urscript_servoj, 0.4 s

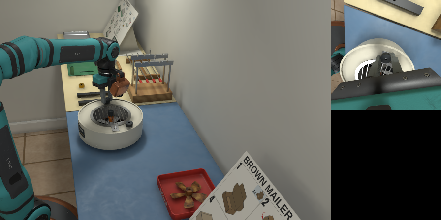R joints -61 -11 116 0 75 102, 286 417 106, 0 0 -100, 65 76 0, 26. Camera 504 -802 837, 2 85 -53, 100 2 8
servoj([-1.0733, -0.1908, 2.0296, 0.0031, 1.3029, 1.7862])
rq_move(194)

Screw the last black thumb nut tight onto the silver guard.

servoj([-1.0723, -0.1902, 2.0293, 0.0037, 1.3036, 1.8340])
rq_move(157)
